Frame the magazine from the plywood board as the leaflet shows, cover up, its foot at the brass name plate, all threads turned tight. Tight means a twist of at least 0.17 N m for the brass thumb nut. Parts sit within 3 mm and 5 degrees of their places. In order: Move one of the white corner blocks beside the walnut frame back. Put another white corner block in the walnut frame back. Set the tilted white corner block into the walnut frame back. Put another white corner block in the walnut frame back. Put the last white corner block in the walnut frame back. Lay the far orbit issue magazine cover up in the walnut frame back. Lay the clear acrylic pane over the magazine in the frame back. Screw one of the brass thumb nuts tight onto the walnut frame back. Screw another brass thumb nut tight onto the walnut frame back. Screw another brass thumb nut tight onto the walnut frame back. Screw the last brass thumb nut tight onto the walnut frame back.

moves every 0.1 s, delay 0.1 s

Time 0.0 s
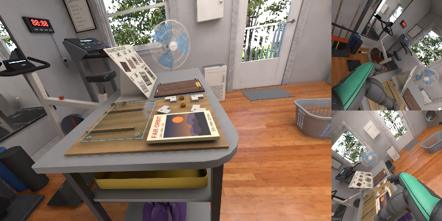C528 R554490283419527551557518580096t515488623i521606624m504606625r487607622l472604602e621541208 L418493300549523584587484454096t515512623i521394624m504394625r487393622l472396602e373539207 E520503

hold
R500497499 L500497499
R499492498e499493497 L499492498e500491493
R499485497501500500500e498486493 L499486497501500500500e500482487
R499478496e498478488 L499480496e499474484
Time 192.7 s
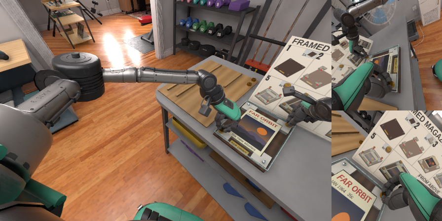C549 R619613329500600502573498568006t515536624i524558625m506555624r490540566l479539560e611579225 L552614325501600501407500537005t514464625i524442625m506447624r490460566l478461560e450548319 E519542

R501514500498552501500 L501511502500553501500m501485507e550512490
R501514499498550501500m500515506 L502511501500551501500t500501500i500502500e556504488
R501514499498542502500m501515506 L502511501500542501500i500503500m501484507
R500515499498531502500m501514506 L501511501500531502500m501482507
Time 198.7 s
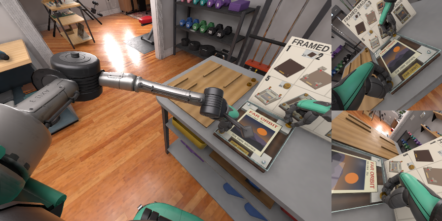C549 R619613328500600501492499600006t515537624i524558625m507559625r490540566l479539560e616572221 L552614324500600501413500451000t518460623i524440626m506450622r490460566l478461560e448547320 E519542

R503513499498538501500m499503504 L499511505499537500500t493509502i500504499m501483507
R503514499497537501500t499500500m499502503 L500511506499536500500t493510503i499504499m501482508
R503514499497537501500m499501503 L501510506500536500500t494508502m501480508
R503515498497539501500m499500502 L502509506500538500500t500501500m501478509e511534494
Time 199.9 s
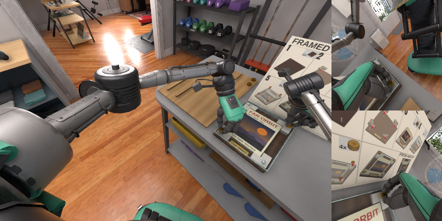C549 R619614329500600502600500495008t511537624i523555625m506564629r490540566l479539560e598582245 L552614324501600500462500593007t516465624i525439626m506447623r490460566l478461560e473553314 E519542

Rm500488494 Lm501471510
R501502502500500500500t506500500i500503501m499487493 L501502502500500500500i498508497m502472509
Ri500504501 Lm502471509
Rt504503499m499487493 Lt499500499
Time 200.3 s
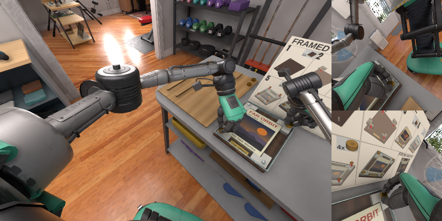C549 R619614329501600501600499494010t515534625i523556625m507562627r490540566l479539560e597582245 L552613325501600500463500593005t515463624i524441626m506444625r490460566l478461560e473553314 E519542

Ri500501500 L501506498t500501500i500498501
Rt502505499i500498499 Lt500502500i501494502m500481504
Rt502499499i500504499m499494495 L501507498t500506501i501490502m500483502
R499503501t502492499i500510500m499501496 L500506501t500511500i501484502m499505495
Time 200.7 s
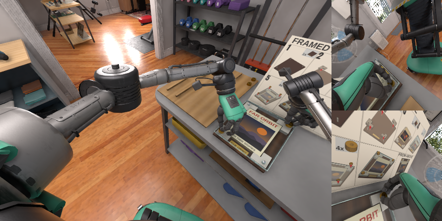C549 R620614329501600502600499494011t516533625i524559626m507559625r490540566l479539560e597582245 L552613324501600500463501593014t515463624i523448623m508421632r490460566l478461560e472553314 E519542

Rt501491499m500503496 L500507500t500511500i502480502m499511494
R499499501t500492499m500504498 L501504500i501478503m499510496
R500495500500497500500t498497500m500504500 L501501499500497500500t500503500i501477504m500505498
R501496499500489500500t498500501m500505502 L501501498500489500500i501478504m500502499
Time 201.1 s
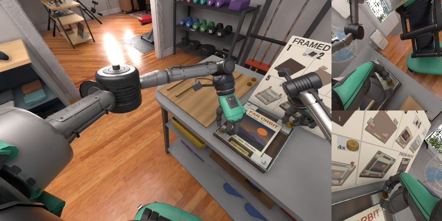C549 R619614329501600501600500495026t517524624i524568626m506563622r490540566l479539560e597582245 L552614325501600500463500593025t515474624i523441622m506429626r490460566l478461560e473553313 E519542

R501499499500478501500m500504503 L499501498500477500500i501493501
R499500498500464501500m500503503 L498499499500464500500i500507500e458500510
R499499498500455500500t499501500 L498499499500455500500i500510500
R499499497501451500500 L498500498500451500500
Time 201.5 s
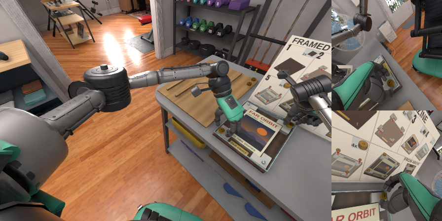C549 R619613328499600501597500524029t516524625i524568626m506568625r490540566l479539560e602582238 L552614324500600501437500578033t515475624i524424626m506431625r490460566l478461560e462554316 E519542

R500499498501452501500 L498500498500452500500e463485506
R500500498501455501500e521484470 L499499498500455500500
R500500499501458501500 L499499498500458500500e482486502
R500500499501458501500 L500500496500459500500e487506498
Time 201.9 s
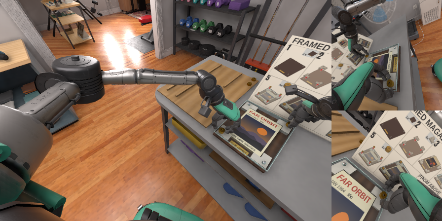C549 R619613328499600501561500579029t515525625i524568626m506569625r490540566l479539560e611578223 L551614324499600502402499522030t515475624i524431626m506431625r490460566l478461560e447548319 E519542

R501499499501458501500 L500500497500458500500e493519496
R501499499501462501500 L500500499500461500500
R501499500501467501500 L500499501501466500500
R501499500501478501500 L501500500501477500500
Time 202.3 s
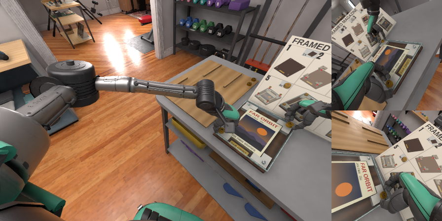C549 R619613327498600500508500600029t515525625i524568626m506569625r490540566l479539560e615572219 L551614323499600501406499466030t515475624i524431626m506431625r490460566l478461560e444552318 E519542

R501499500501490500500 L501500500
R500500500 L500500500500497500500
hold
hold
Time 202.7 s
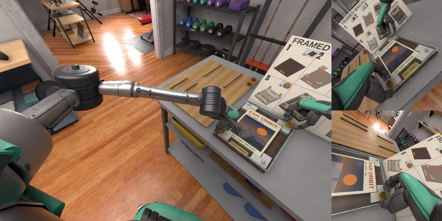C549 R619613327498600501488499599029t515525625i524568626m506569625r490540566l479539560e616571220 L551614323499600502415500447030t515475624i524431626m506431625r490460566l478461560e446554317 E519542

Li500502500
L501500500499500500500t500495500i500508500m500506500
L501500500498500500500t500489500i500507500m500512500
L501500500i500507499m500510500
Lt500496500i500506500m500502500
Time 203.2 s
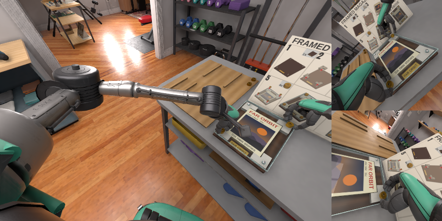C549 R619613327498600501488499599029t515525625i524568626m506569625r490540566l479539560e616571220 L551614323499600500415500447019t515470624i524437626m506437626r490460566l478461560e446555317 E519542

Li500502500m500502499
Lt501494498i499503499m500505498r500500499l501500499
L499501500t501492498i499504499m500507498r500500498l501500498
L499502500i499504499r500500497
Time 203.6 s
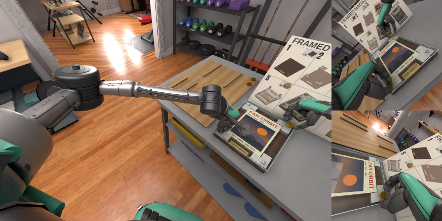C549 R619613327498600501488499599029t515525625i524568626m506569625r490540566l479539560e616571220 L552614323499600500415499447011t515466624i524441626m507439626r490460566l479461559e446555317 E519542

L499505499l500500498
L499508499t500495498m499507497r500499498
L499512499t501494498i500503499r500499498l500500498
L499516499t501493498m499508497r500499498
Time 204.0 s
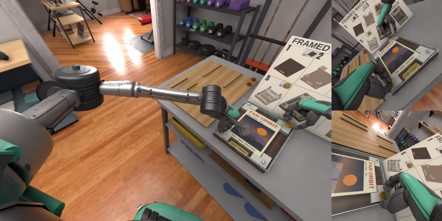C549 R619613327498600501488499599029t515525625i524568626m506569625r490540566l479539560e616571220 L552614324500600500415500447006t515462623i523444625m507440626r490460563l479460557e446555317 E519542

L498518500t501491497i500503498r500499498l500499498
L498521500499501501500t502490497i499503499m500509497
L498521500499507501500t502489497i499503499m500509496r499500498
L498521500499516502500t502488497i499504499m500510496l500500499
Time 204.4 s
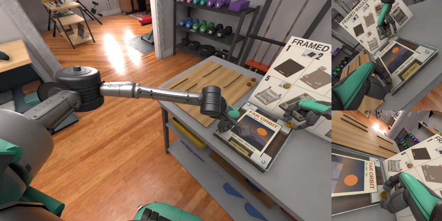C549 R619613328498600501488499599029t515525625i524568626m506569625r490540566l479539560e616572221 L553614324501600501415501448005t514462623i523445624m506440626r490458561l479460555e447555318 E519542

L498522501499526502500t502487496e497495501
L498522501499533502500t501486495i499505498m500511495
L497522501499536501500t501485495i499506498m500511495r500499499
L498522502499537501500t500484494m500512494l501500499
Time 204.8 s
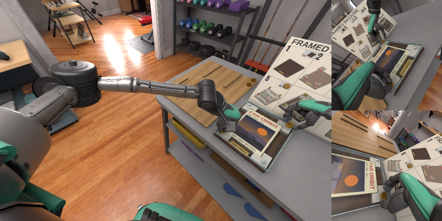C549 R619613328498600501488499599029t515525625i524568626m506569625r490540566l479539560e616572221 L553614324500600501403500477005t517462623i523445624m506440626r490459559l478460554e446552319 E519542

L498521502499538501500t500483493i498507497r500499499
L498521502500539500500t498481493i498508497m500512494r500499499l500499499
L498521501500539500500t497480492r500499498l500499499
L498521501500539501500t496479491i498509496m499511494
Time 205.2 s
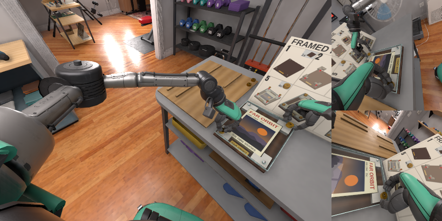C549 R619613328498600501488499599029t515525625i524568626m506569625r490540566l479539560e616572221 L553614325500600500404500529005t523463623i523444624m506442625r490458558l479459553e450553318 E519542

L498521501500539501500t494477490i498510496m499511494
L497521502500539501500l500500499
L497521502500538501500t492476490i499511497m500509495r500500499e542504490
L501501502500492500500t491475489i499511496m500509495e491500502
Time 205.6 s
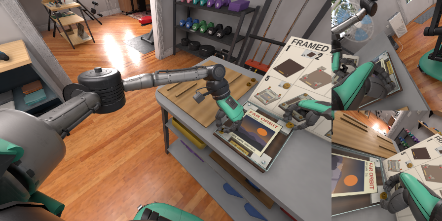C549 R619613328498600501488499599029t515525625i524568626m506569625r490540566l479539560e616572221 L553614325500600499432501573002t529462623i522445623m506447623r490457557l478459552e463556316 E519542

Lt489475489
R499500502 Lt490474488
hold
hold
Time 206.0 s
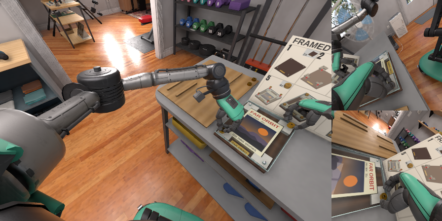C549 R619612327498600501488499599029t515525625i524568626m506569625r490540566l479539560e616571220 L553614324500600499427501568000t527461623i522443624m506456619r490457556l478459551e461556316 E519542

L501502500
L500501500
L499501500
Rt500505500i500495500m500495500 L500500500t494478490m500498501
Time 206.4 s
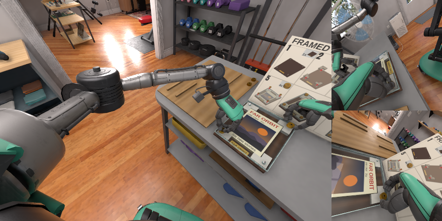C549 R619613327498600501488499599029t515525625i524568626m506569625r490540566l479539560e616571220 L553614324500600499427501568000t527461623i522443624m506456619r490457556l478459551e460556316 E519542

R500500500500500499500t500511500i500489500m500490500 L500497500t492491496i500503498m500490504r500501502l501500501
R499500501499500498500t501508498i500495499m500496499r500500499 L500494500t491509501i502492500m501479506r500501504l501501503
Rt500501500i500498500m500499500r500499500 L501490500t490517502i502486501m501476505r500502508l500502505
Rt500502500i500497500m500496500r500499500 L500491500t494519503l500501504
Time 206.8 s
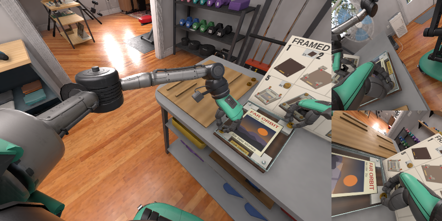C549 R619613327499600500488500599013t515533624i524560626m506561625r490540566l479539560e616571220 L552613324501600499427501568001t521459622i522442624m506445623r490458558l478459553e459556316 E519542

Rt500501501m500496500r500500501 Lr500501505
Rt500504500m500496500r500501500 Ll500500502
R500501500t501515495i499491497m500493497r500501498l500500499
R500502500t500501500i500499500m500499500r500500499l501500500 Ll500500502
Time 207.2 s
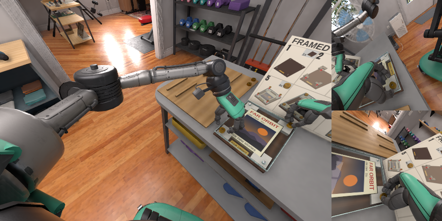C549 R619613328500600500488500599009t515535624i524558626m506558625r490540566l479539560e615571221 L552610324500600499427501568034t515478625i524429625m507428625r490460566l478460557e459555316 E519542

R500505500t500497501i500502501l501500500
R500507500r500500501l500500501 Lt500499500l501500501
R500510499t499495502
R500513498t499494502m501502501
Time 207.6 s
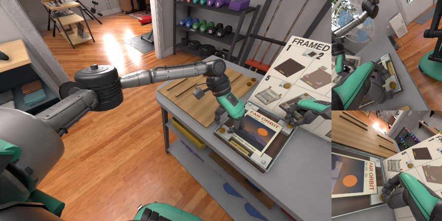C549 R619613328500600500488500599001t516540623i523557626m506556625r490540566l479539560e616572221 L553610324500600499427501568035t515478625i524429625m507428625r490460566l478460559e459555317 E519542

R500515498 Ll500501501
R500516499499502500500t499493502
R500517499499507500500t499492502m500502501 L502501501
R500517499499513501500t499491502
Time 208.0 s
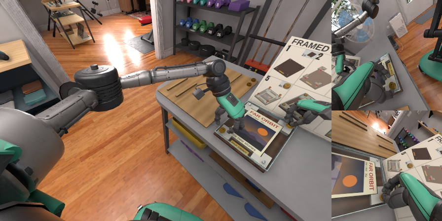C549 R619613329500600501489499599002t515540623i523557626m507557625r490540566l479539560e616572221 L553610324501600500427501569034t515478625i524429625m507428625r490460566l479461560e460555317 E519542

R499517498498520501500t499491503
R499517499498525500500t500490504m500499500
R499517499499528500500
R498517499499528500500t502489503
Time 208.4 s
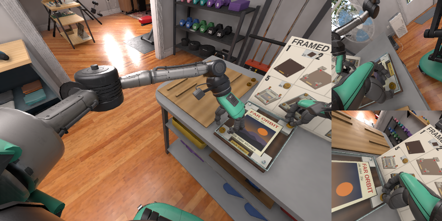C549 R619613329500600501515499599003t513539624i523557626m507558626r490540566l479539560e615573220 L553610324500600500427501568034t515478625i524429625m507428625r490460566l478461560e460555317 E519542

R498518498498528501500
R498518499498526501500t505488503
R498518498499521501500t507488503
R497518498499514500500t509487503
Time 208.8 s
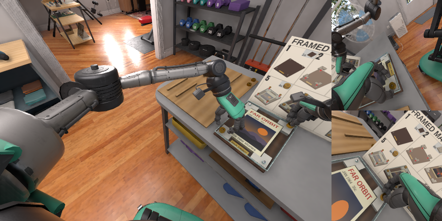C549 R619613329500600501551499586003t509539624i523557626m507557625r490540566l479539560e612577223 L553610324500600499427501568034t515478625i524429625m507428625r490460566l478461560e460555317 E519542

R497518498498508501500t511487503
R497518499498503501500t512486503
Rt513486503m499500500
Rt514486503
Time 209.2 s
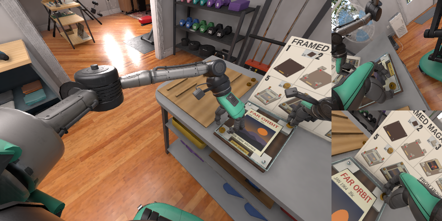C549 R619613329501600501562499579004t510539623i523557626m507557625r490540566l479539560e611578225 L553610324500600500427501568034t515478625i524429625m507428625r490460566l478461560e459555317 E519542

Rt515486503
Rt516485504m500501501
Rt516485504m500502501
Rt517485504
Rt517484504 L502501503
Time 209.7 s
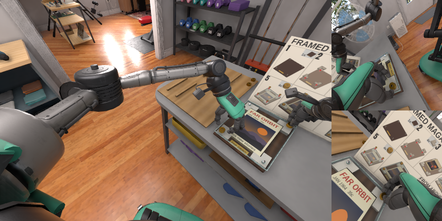C549 R620613329501600501562499579004t512538623i523557626m506557625r490540566l479539560e611578225 L553610324500600500427501568034t515478625i524429625m507428625r490460566l478461560e459555317 E519542

Rt518484504m501502501 L502502504
Rt518483503
Rt518483503
Rt518483503
Rt519483503
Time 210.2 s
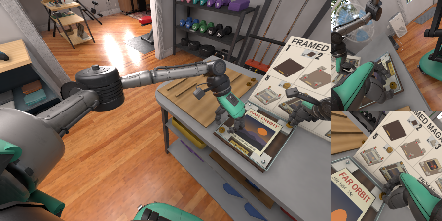C549 R620613329501600501562499579005t513538624i523557626m507558625r490540566l479539560e611578225 L553611325500600500427501569034t515478625i524429625m507428625r490460566l478461560e460555317 E519542

R493518500499504501500
R496516499499511501500t503497501m500501502
R497514498499517502500t488511499m500503504
R497514497499519502500t486513498
